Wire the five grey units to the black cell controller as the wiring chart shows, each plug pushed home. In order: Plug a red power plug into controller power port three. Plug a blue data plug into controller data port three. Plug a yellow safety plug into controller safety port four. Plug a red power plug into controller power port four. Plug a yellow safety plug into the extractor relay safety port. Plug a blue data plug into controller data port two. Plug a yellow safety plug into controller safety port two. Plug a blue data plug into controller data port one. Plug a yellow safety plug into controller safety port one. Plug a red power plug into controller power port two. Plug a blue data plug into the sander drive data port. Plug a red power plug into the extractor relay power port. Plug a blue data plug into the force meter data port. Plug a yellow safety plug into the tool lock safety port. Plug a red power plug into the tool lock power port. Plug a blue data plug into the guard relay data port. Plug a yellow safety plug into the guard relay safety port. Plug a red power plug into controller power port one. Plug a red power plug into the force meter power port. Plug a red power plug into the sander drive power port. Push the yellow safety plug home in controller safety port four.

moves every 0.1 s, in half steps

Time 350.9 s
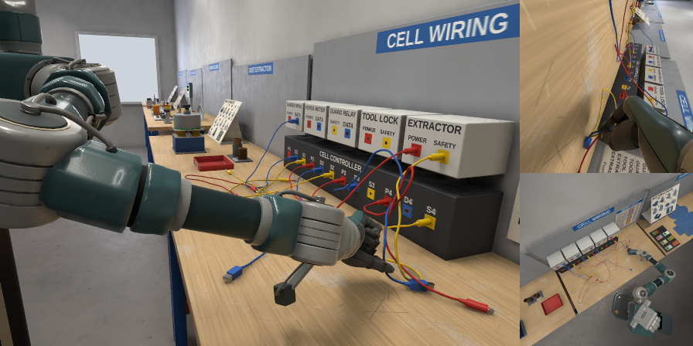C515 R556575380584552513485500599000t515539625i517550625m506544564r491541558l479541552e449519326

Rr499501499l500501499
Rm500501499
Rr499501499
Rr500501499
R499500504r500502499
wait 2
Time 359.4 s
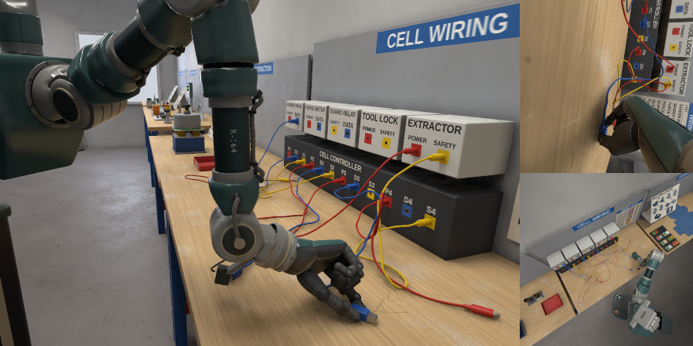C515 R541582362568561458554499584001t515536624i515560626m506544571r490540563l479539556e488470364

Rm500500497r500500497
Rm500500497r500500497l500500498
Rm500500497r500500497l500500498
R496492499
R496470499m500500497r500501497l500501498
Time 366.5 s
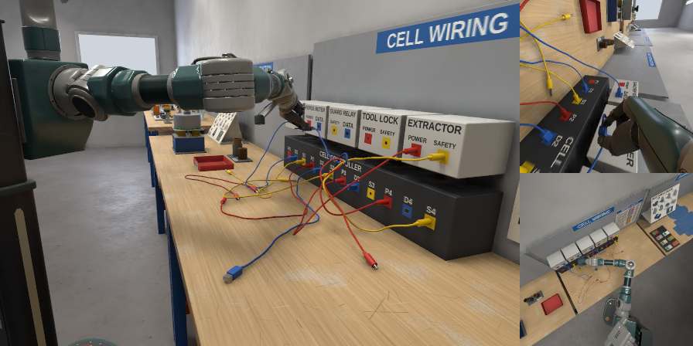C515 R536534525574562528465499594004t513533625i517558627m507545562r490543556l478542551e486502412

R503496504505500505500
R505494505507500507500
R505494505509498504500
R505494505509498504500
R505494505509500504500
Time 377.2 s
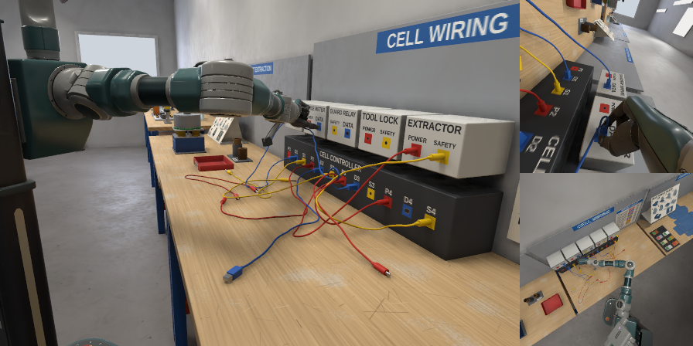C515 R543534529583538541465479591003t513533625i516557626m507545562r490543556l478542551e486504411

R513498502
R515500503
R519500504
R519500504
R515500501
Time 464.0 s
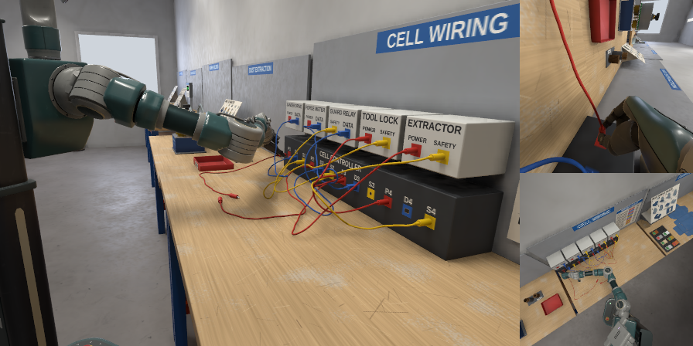C515 R520568580572560535456500590001t515536624i516558626m507545562r490543555l478542551e488535462

R506498501
R506498501
R506498501
hold
R500498500t501517494i502483494
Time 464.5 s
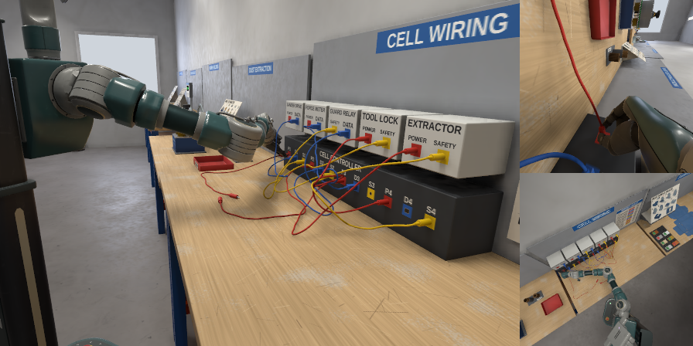C515 R522568581572561535456500590001t515536624i516558626m507545562r490543555l478542551e487535463

Rt502520492i503480492
R502498500t502523491i504477491
Rt503526489i505474488
R504498499t503528487i506472486
R508498500t503531485i506469484
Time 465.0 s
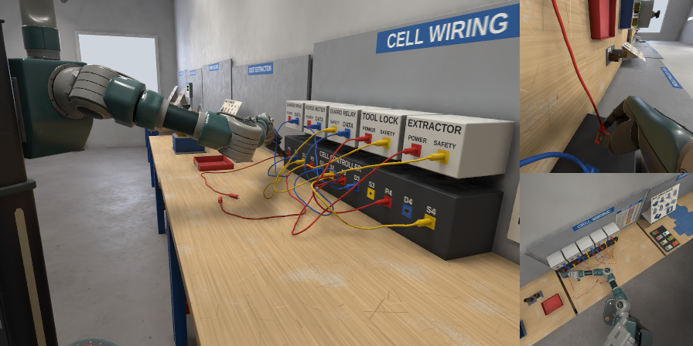C515 R522568581571561535456500590000t516536624i516557626m507545562r490543555l478542551e487535463

R510498500
R512498500t502530486
R515500501
R517500503
hold
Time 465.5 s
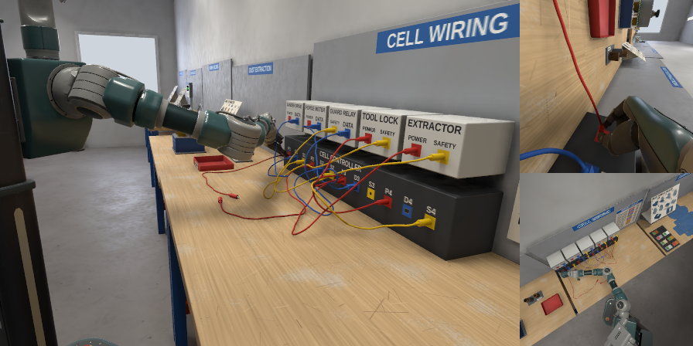C515 R524568581571561535456500590000t516537624i516557626m507545562r490543555l478542551e487534464

R510500500
hold
hold
R502500500t501517494i503482493
R496500499t500502500i500498500
R494500499t500499500i500501500
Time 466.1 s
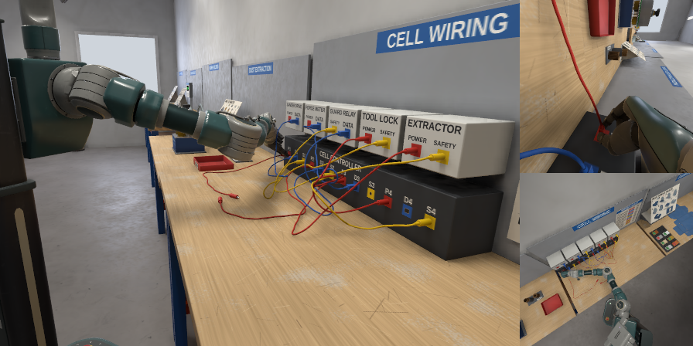C515 R524568581572561535456500590001t517536624i517559627m507545562r490543555l478542551e487534464

Rt500499500i499501500
Rt500498499i500501499
R493496497t500498499i499502499
R478476492t500494500i499506499m500500502r500499502l500499501
R463450487t499494500m500499507r500498506l500498505
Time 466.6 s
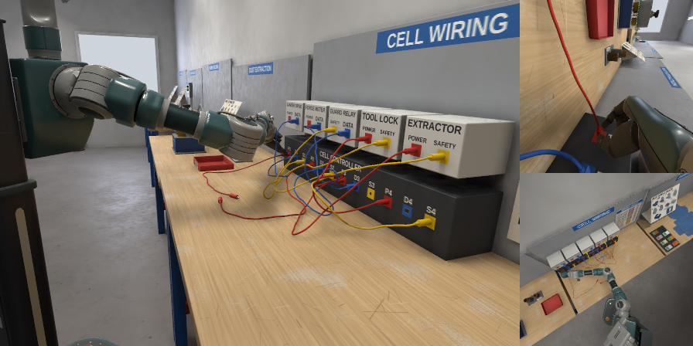C515 R521565581572561535456500590008t516531624i516564626m507545563r490542557l478541551e488534463

R454424483t499497501i499503500m500499505r500499505l500499504
R451410481i499500500m500499507r500497505l501499506e513466485
R451402481m500501504r500498504
R454400483l501499504
R456400484i500499500m500500502r500500502l500500502
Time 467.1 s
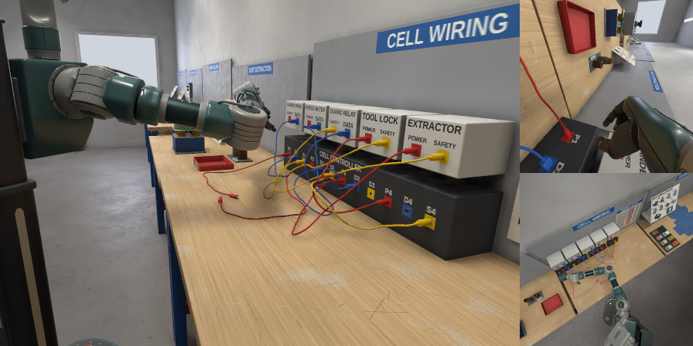C515 R509540576572560535456500590011t515529625i515565626m507545571r490539564l479539559e491526459

R458404486r500500502
R463416487m500500502r500501502
R469434490m499500502
R482462493
hold
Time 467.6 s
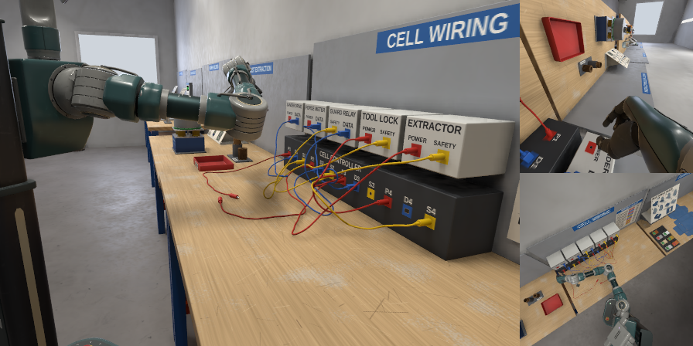C515 R502523574571561535456500590010t515529625i515565626m506544574r490540566l478539559e491520461

hold
hold
B500501500
B498509500
B496524499
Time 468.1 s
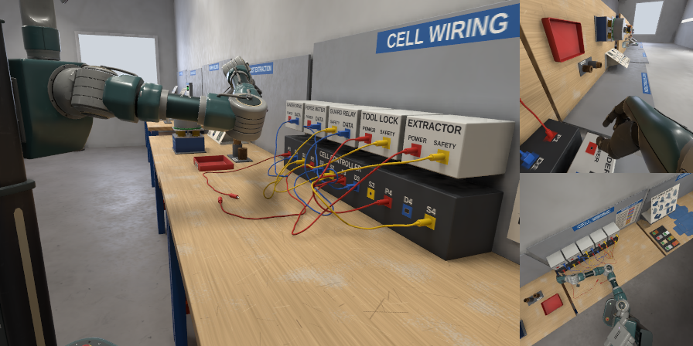C515 R501524574571561535456500590010t515529625i515565626m506544574r490540566l478539559e490520462

R492496500500500498500 B494539499
B493549498
B493551499
B494545498
R505502497 B496533499
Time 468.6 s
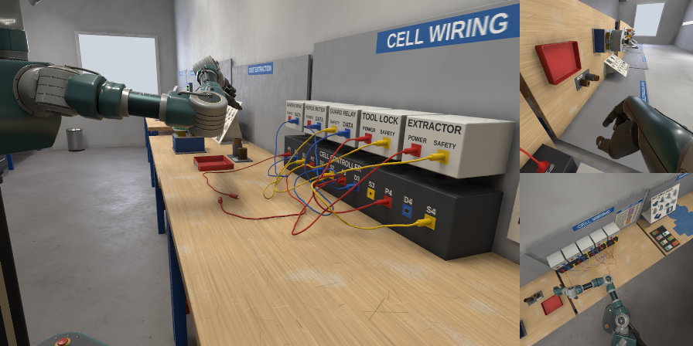C515 R475523581572560534457501590010t515529625i515565626m506544574r490540566l478539559e467520468

B498516499
hold
hold
hold
hold
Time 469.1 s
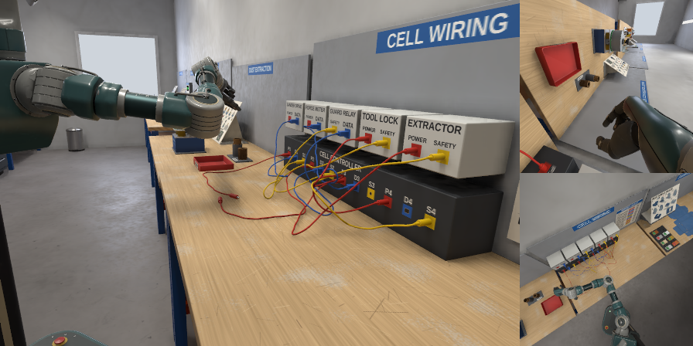C515 R476524581572561534457500590010t515529625i515565626m506544574r490540566l478539559e463520469

hold
hold
hold
hold
R497514466500510500500
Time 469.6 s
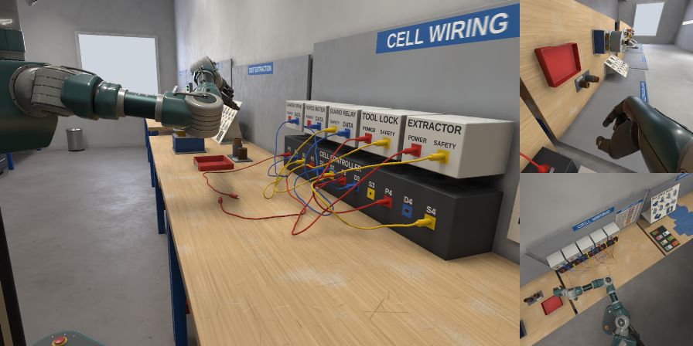C515 R475524581572560534458500591010t515529625i515565626m506544574r490540566l478539559e463520469

R496530431500522500500
R497540407500532500500
R499546396500538500500
R498550392500544500500
R498550392500548500500
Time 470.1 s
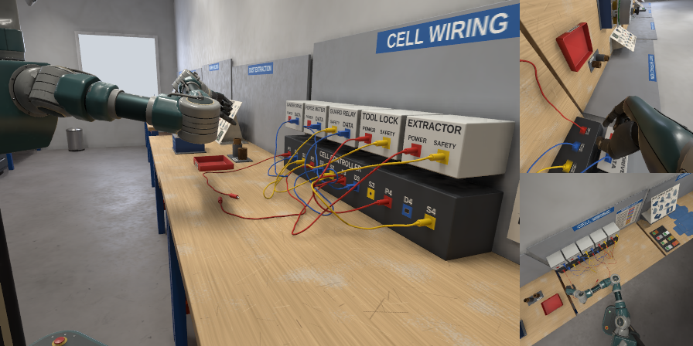C515 R475536553579560508490499600010t515529625i515565626m506544574r490540566l478539559e464521451

R499550394500552502500
R498550392498554502500
R500550392498554500500
R502550391498552500500
R502552391500550500500
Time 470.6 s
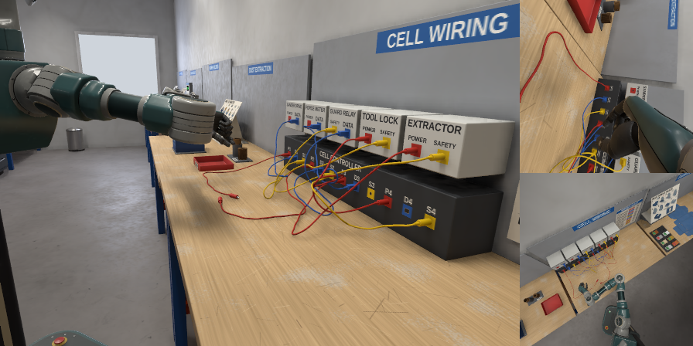C515 R475550523574561472537499593010t515530624i515565626m506544574r490540566l478539559e463521440

R502552391500548500500
R503558393498544500500
R506562401498538500500
R510566427498526500500
R511562455498512500500
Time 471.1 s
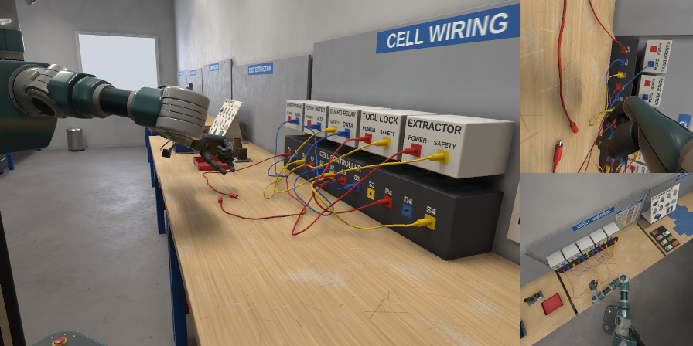C515 R477566498561562450564499577010t515530625i515565626m506544574r490540566l478539559e461516429

R506540480
R501512494500502500500
hold
hold
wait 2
R500498500
